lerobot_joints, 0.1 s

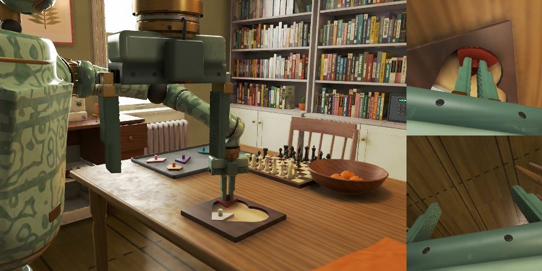R joints 150 66 -121 107 153 -121 139, 444 -367 329, 0 -1 -100, 87 50 -1, 110. L joints 93 42 -103 82 110 -84 -12, 560 267 36, 0 0 -100, 98 21 0, 10. Torso joints 257. Base. Camera 476 -729 420, 1 98 -20, 100 -1 1
{"right_j1.pos": 149.5, "right_j2.pos": 65.7, "right_j3.pos": -121.4, "right_j4.pos": 106.9, "right_j5.pos": 153.0, "right_j6.pos": -121.5, "right_j7.pos": 139.0, "right_grip.pos": 100, "left_j1.pos": 92.7, "left_j2.pos": 41.5, "left_j3.pos": -102.9, "left_j4.pos": 82.0, "left_j5.pos": 110.4, "left_j6.pos": -84.0, "left_j7.pos": -11.7, "left_grip.pos": 9, "t1.pos": 256.6, "forward.pos": 0.0, "left.pos": 0.0, "turn_left.pos": 0.0}

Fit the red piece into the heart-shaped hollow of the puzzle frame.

{"right_j1.pos": 149.5, "right_j2.pos": 65.7, "right_j3.pos": -121.4, "right_j4.pos": 106.9, "right_j5.pos": 153.0, "right_j6.pos": -121.5, "right_j7.pos": 139.0, "right_grip.pos": 100, "left_j1.pos": 92.4, "left_j2.pos": 41.6, "left_j3.pos": -102.8, "left_j4.pos": 81.9, "left_j5.pos": 110.1, "left_j6.pos": -83.7, "left_j7.pos": -11.9, "left_grip.pos": 0, "t1.pos": 256.6, "forward.pos": -0.1, "left.pos": 0.0, "turn_left.pos": 0.0}
